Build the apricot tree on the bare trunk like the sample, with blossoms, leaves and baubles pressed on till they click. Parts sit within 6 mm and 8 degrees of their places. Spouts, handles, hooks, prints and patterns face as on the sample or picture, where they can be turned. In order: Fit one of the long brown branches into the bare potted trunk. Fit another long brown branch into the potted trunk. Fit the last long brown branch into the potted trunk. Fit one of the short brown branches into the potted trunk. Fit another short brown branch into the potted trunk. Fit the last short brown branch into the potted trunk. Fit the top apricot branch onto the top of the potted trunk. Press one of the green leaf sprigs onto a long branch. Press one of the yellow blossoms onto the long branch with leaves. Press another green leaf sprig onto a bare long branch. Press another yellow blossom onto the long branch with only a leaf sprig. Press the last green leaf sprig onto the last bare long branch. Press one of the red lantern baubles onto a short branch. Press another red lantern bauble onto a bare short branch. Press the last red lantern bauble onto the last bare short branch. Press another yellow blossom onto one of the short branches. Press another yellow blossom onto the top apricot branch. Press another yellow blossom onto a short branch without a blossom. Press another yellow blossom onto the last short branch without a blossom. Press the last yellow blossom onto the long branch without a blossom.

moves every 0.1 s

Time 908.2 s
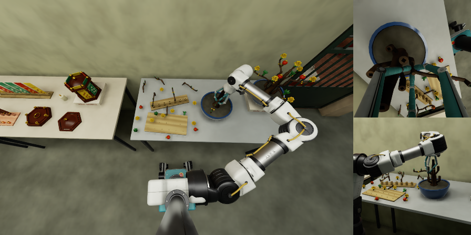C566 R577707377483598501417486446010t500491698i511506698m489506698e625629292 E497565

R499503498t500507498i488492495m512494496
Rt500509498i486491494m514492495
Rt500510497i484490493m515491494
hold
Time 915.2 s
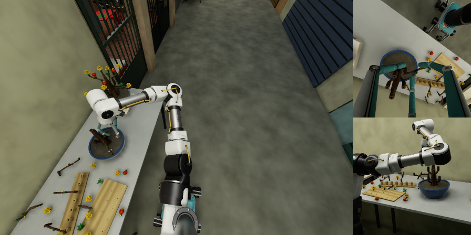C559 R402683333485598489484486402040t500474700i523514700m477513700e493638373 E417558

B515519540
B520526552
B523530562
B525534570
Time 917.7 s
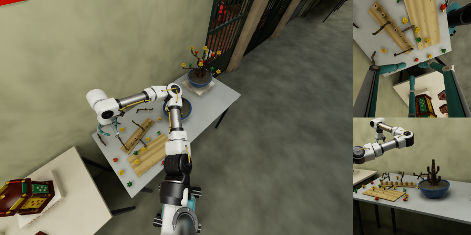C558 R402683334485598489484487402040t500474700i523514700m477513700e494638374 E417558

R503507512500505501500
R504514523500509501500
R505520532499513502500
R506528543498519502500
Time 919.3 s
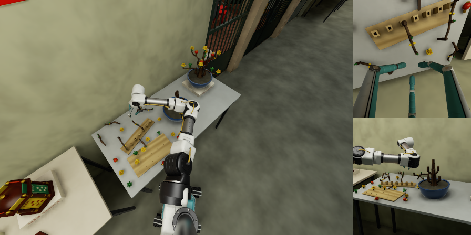C559 R408725400459591502409459490040t500474700i523514700m477513700e525673371 E417558

R508537558490529509500e506497499
R508534553491525508500e501488502
R507529547493520506500e497485503
R506521537495515504500e493485504
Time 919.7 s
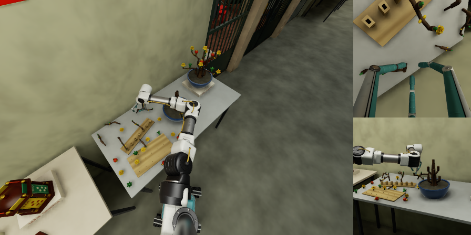C559 R410738419452588505415452522040t500474700i523514700m477513700e526671371 E417558

R504515527497510503500e491488504
R503508515e493492503
Re495494502
hold
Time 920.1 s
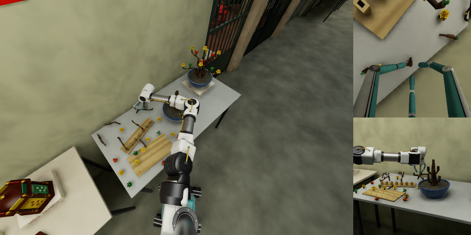C559 R411742427451587507419451531040t500474700i523514700m477513700e525668372 E417558

hold
hold
R501503498500500501500
R500508497
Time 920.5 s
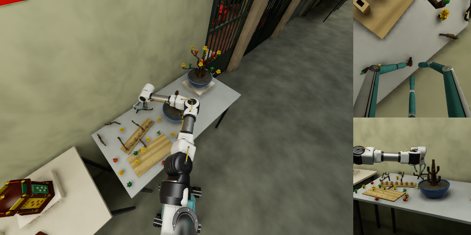C559 R411742427450587507419451531040t500474700i523514700m477513700e525668372 E417558

R499513497499500501500
R497514497
R496514498
R495514498500500501500t500502500i498498500m502499500e488490504
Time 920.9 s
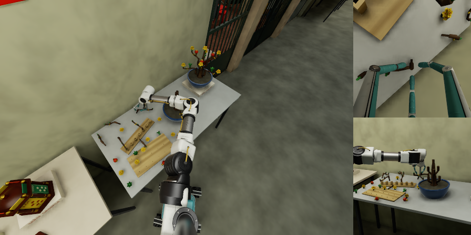C559 R410747426450586506419450532040t500474700i523514700m477513700e524667372 E417558

R495511498t500505499i495497499m505497499e487489504
R495510497t500502500i498499500m502499500e487489504
R496506498t500501500i499499500m501499500e489490503
R498504498t500506499i493496498m507496498
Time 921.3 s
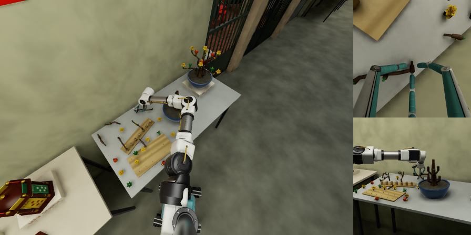C559 R408751426449586506419450531034t500477699i520512699m480512699e521664373 E417558

Rt500502500i499499500m501499500
R500499498t500504499i495497499m505497499
Rt500498501i502501502m498501502
Rt500502501i499500501m501500501
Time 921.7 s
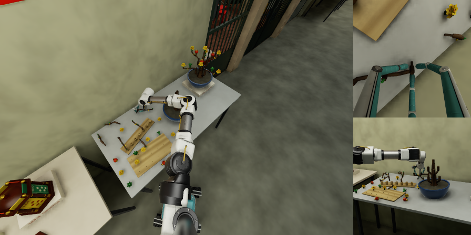C559 R407752426449586506419450532026t500480699i517509699m484509699e520663374 E417558

Rt500503501i497499501m503498501
Rt500505500i495497500
Rt500506500i495497500m505497500
Rt500506500i495497500m505497500
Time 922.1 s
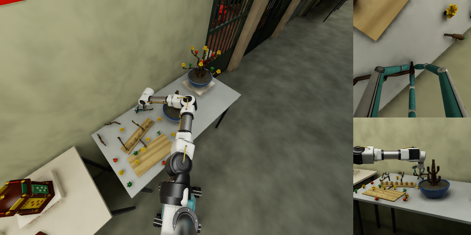C559 R407752426449586506419450531015t500486700i512507700m488507700e520663374 E417558

Rt500505500i495497500m505497500
Rt500503499i496498499m504498499
Rt500508496i490494495m510494495
Rt500514494i483490492m517490492
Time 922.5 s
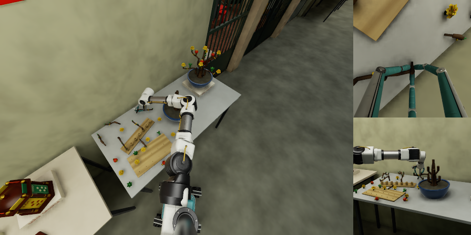C559 R407752426449586506419450531010t500488699i510506699m490506699e520663374 E417558

Rt500515494i481489491m519489491
Ri482489492m518490492
hold
hold
R501491498
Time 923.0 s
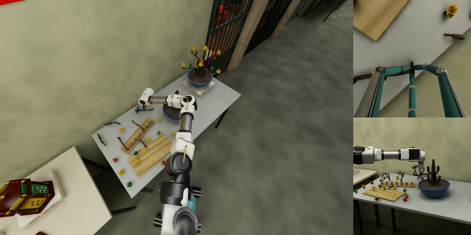C559 R407752426449586506419450531009t500489699i509506699m491506699e520663374 E417558

R503483498
R510473499501499499500
R519467500
R531461500502497497500
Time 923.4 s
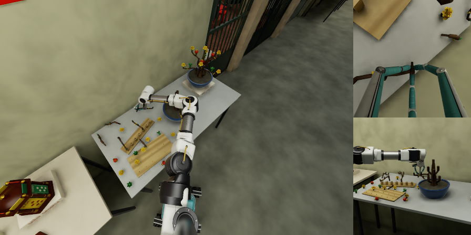C559 R410745426449586506419450531009t500489699i509506699m491506699e524664373 E417558

R542457501502496496500
R549454501503495495500e531512489
R553454502503495495500
R554454502503495494500
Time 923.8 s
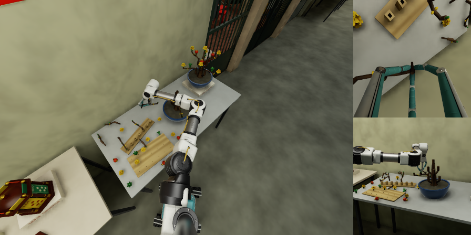C559 R425731427453588507415453525009t500489699i509506699m491506699e535668369 E417558

R554455502503494493500
R553456502504493493500e518502492
R553456502504493493500e515502493
R553456502504493492500e512501494
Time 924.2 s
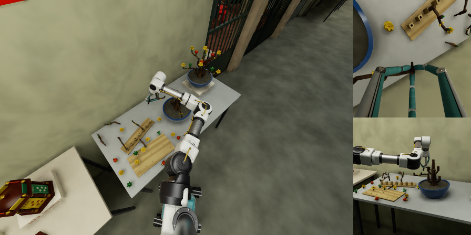C559 R443717429459591508411459517009t500489699i509506699m491506699e543669365 E417558

R553456502504493492500e509499496
R553456502503493492500t500513496i483488492m518489492
R554456502503492492500
R554455502503492492500
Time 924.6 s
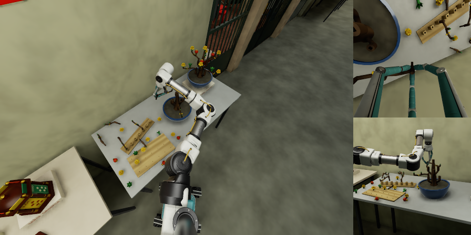C559 R461702430467594508406466507009t500489699i510506699m491505699e547669363 E417558

R554456502503492491500
R554457502503493491500
R554459502503493492500
R556462502503493492500
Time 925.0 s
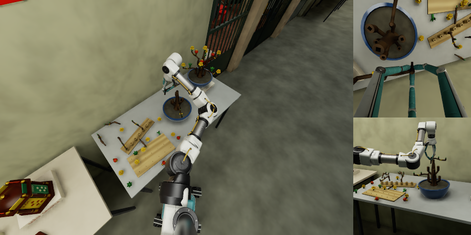C559 R480688431475596509403475498009t500489699i510505699m491505699e550665362 E417558

R558466502502493492500e533436480
R561475503502493492500e544411467
R563485503502493492500e545412462
R560503503503493493500e536439466
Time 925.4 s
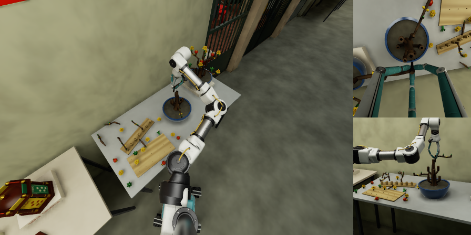C559 R498682432482598509402483490009t500489699i510505699m491505699e560648355 E417558

R548524502503493494500
R525545500502494495500
R511550501502496496500
R503541500501497497500
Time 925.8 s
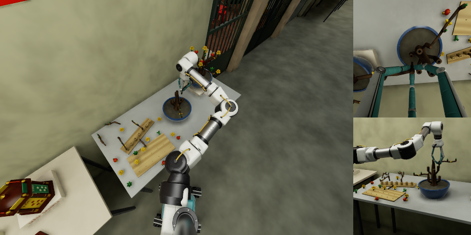C558 R511691434487599510402489483009t500489699i510505699m491505699e568643349 E417558

R501530499501498497500
R499517498
hold
R499501498500500500500
